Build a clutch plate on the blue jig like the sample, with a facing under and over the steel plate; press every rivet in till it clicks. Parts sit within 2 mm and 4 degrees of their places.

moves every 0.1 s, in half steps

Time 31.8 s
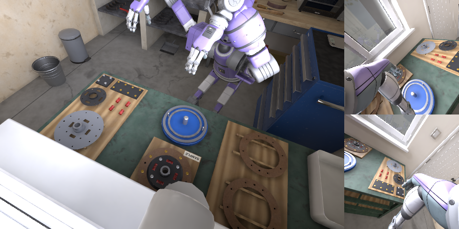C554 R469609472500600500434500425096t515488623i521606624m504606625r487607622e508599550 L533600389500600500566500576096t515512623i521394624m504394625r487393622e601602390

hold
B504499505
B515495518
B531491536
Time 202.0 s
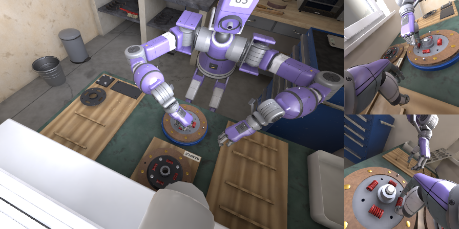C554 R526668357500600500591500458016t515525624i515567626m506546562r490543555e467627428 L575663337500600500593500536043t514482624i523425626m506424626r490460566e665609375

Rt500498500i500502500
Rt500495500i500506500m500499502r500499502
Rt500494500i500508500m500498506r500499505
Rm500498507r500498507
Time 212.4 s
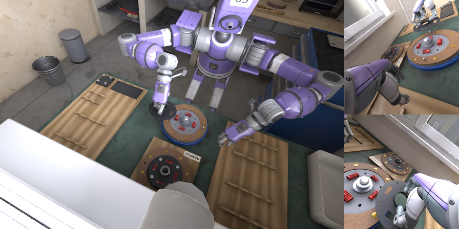C554 R504659375501600499474499403025t516520607i516576608m506545563r489543556e455626449 L575663337500600500593500536043t514482624i523425626m506424626r490460566e665609375

R610502466e549506389
R606502468e557506396
R583508475e550506422
R561516482
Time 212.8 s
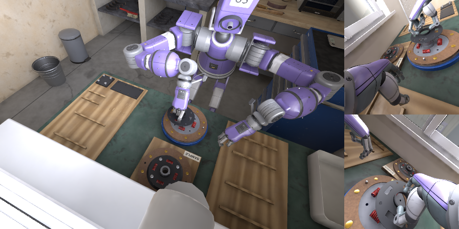C554 R525660368501600499475500403025t516520606i516576608m506545563r489543556e466627429 L575664337500600500593500536043t514482624i523425626m506424626r490460566e665609375

R533522489
R514522496
R503516500
hold
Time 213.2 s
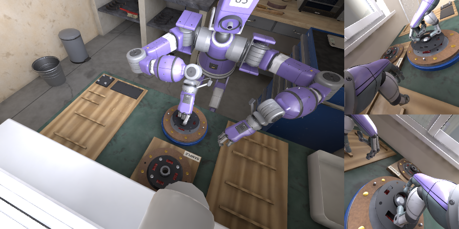C554 R530664367501600499475500403025t516520606i516576608m506545563r489543556e469629425 L575663337500600500593500536043t514482624i523425626m506424626r490460566e665609375

R500498500
hold
hold
R502500501503500497500
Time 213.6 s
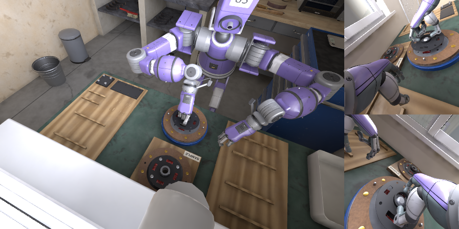C554 R530664367501600499475500403025t516520606i516576608m506545563r489543556e469629425 L575664337500600500593500536043t514482624i523425626m506424626r490460566e665609375

R500502503505502494500
R500502503507502492500
R499500502505502494500
hold
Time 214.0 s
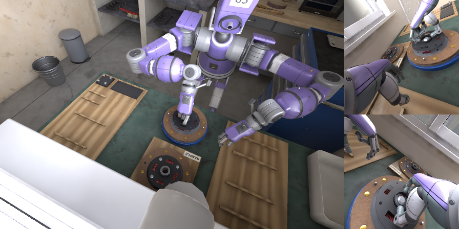C554 R530665367505600503474504404025t516521606i516576608m506545563r489543556e469630426 L575664337500600500593500536043t514482624i523425626m506424626r490460566e665609375

R500500500
hold
hold
R500498500501500498500
R500498500502498494500
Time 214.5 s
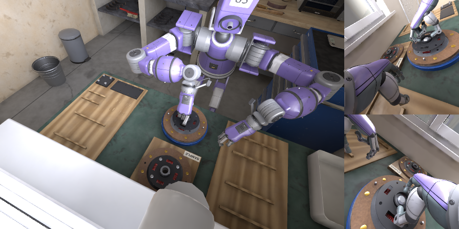C554 R530665367506600504473505404025t516521606i516576608m506545563r489543556e469630426 L575664337500600500593500536043t514482624i523425626m506424626r490460566e665609375

R499498502505498491500
R499502502
R500508500
R500510500
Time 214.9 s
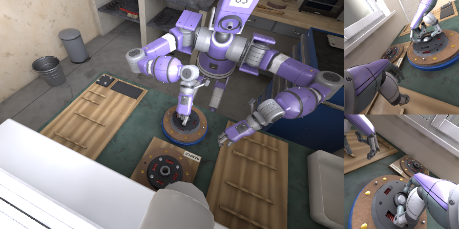C554 R530666368510599506475508404025t516521606i516576608m506545563r489543556e468631427 L575663337500600500593500536043t514482624i523425626m506424626r490460566e665609375

R500510500
R500510500
R500512500
R500512500
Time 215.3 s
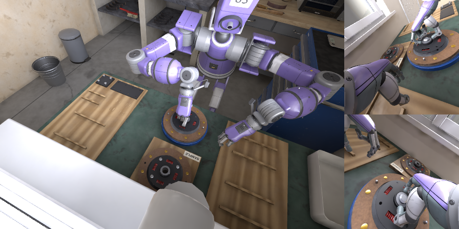C554 R530668367510599506475508404025t516521606i516576608m506545563r489543556e468632427 L575664337500600500593500536043t514482624i523425626m506424626r490460566e665609375

hold
R500502500
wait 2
Rt500506498i501495499
Rt500501500i500499500
Rt500499500i500501500
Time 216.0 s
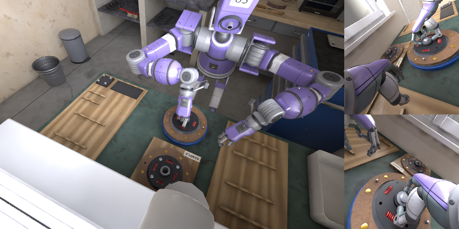C554 R530669367510599506475508404026t516520607i516577609m506545563r489543556e468633428 L575664337500600500593500536043t514482624i523425626m506424626r490460566e665609375

Rt500498500i500502500
R500498500t500498501i500502500
R500486500t500497501
R500474500i500501501
R500466500m500499504r500498503e498476496
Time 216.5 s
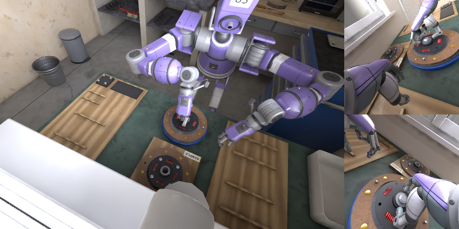C554 R530666367510599506475508404030t516517607i516579609m506545563r489543556e468632427 L575664337500600500593500536043t514482624i523425626m506424626r490460566e665609375

R500466500t500498500i499500500m500499506r500499505
R500472500m500500506r501499505
R500480500m500500506r501499505
R500490500i500500499m500500505r500499504
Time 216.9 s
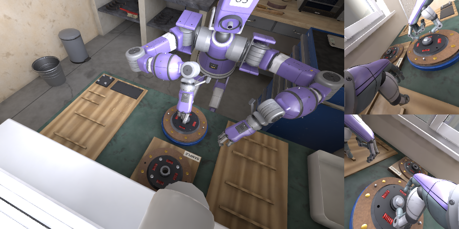C554 R530661368510599506475508404031t516515608i516579609m506544570r490541562e468628426 L575664337500600500593500536043t514482624i523425626m506424626r490460566e665609375

Rm500499504r500499504
hold
Rm500500501
R500504500
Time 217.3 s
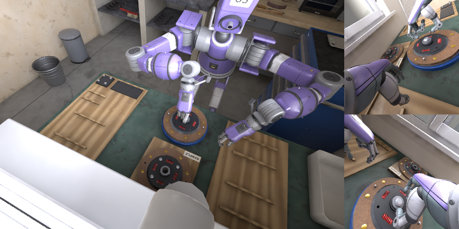C554 R530660368510599506475508404031t516515608i516579608m506543574r490540566e468628426 L575664337500600500593500536043t514482624i523425626m506424626r490460566e665609375

R500518500499500502500
R500530497496500505500
R500534497496498507500
R501532498495498509500
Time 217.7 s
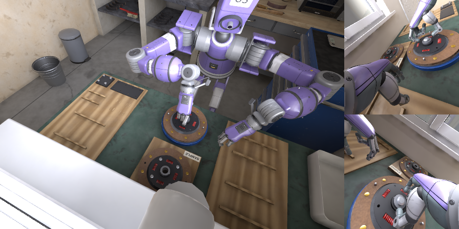C554 R530665367507600504475506403031t516515608i516579608m506544574r490540566e468630426 L575663337500600500593500536043t514482624i523425626m506424626r490460566e665609375

R503524500495498509500
R502516501495498509500
R500512500496498507500
R500510500m500500501
